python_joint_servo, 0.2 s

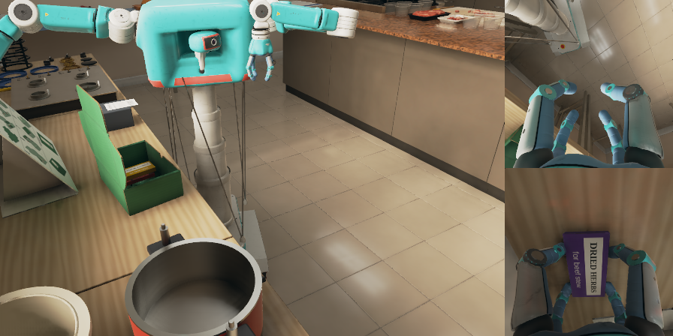R joints 54 104 -115 67 143 -47 -109, 201 -773 12, 1 0 -100, 54 84 1, 76, tips 0 -47 123, 41 0 122, 0 42 123, -45 0 123. L joints 71 61 -49 139 99 -100 33, 293 200 198, 2 -2 -100, -49 87 -3, 50, tips 0 32 123, 32 0 123, 0 -32 123, -32 0 123. Torso joints 482. Base. Camera 1631 -9 607, -86 11 -50, 14 99 -4
right.servo_j([0.949, 1.810, -2.006, 1.163, 2.493, -0.821, -1.903])
right.gripper.move(0.076)
right.move_thumb(0.000, -0.047, 0.123)
right.move_index(0.041, 0.000, 0.122)
right.move_middle(0.000, 0.042, 0.123)
right.move_ring(-0.045, 0.000, 0.123)
left.servo_j([1.241, 1.063, -0.856, 2.434, 1.734, -1.742, 0.568])
left.gripper.move(0.050)
left.move_thumb(0.000, 0.032, 0.123)
left.move_index(0.032, 0.000, 0.123)
left.move_middle(0.000, -0.032, 0.123)
left.move_ring(-0.032, 0.000, 0.123)
torso.move(0.482)
base.move(0.000, 0.000, 0.000)

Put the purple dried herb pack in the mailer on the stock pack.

right.servo_j([0.971, 1.841, -1.996, 1.197, 2.452, -0.837, -1.875])
right.gripper.move(0.061)
right.move_thumb(0.000, -0.035, 0.122)
right.move_index(0.024, 0.000, 0.119)
right.move_middle(-0.002, 0.022, 0.119)
right.move_ring(-0.022, 0.000, 0.119)
left.servo_j([1.240, 1.065, -0.855, 2.436, 1.734, -1.741, 0.568])
left.gripper.move(0.051)
